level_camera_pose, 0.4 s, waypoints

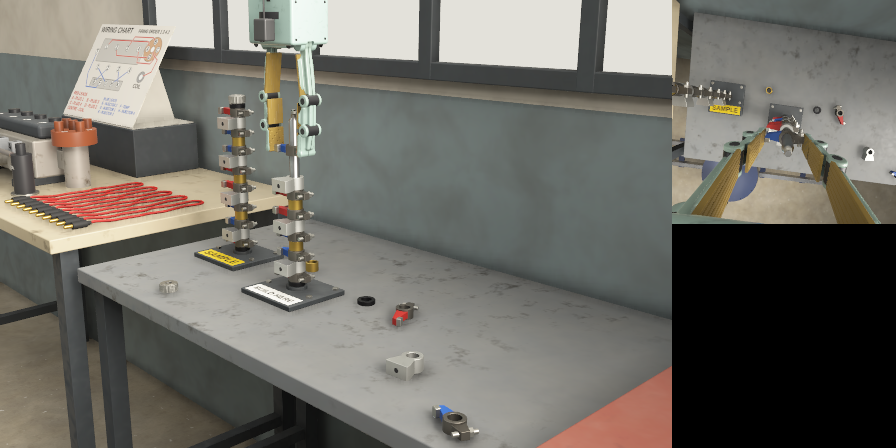R -81 225 1424, 0 100 0, 67 0 -74, 72. Camera 1227, 0 26 97, 100 1 0
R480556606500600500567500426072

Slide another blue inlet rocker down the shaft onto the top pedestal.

R480566606500600500567500426062
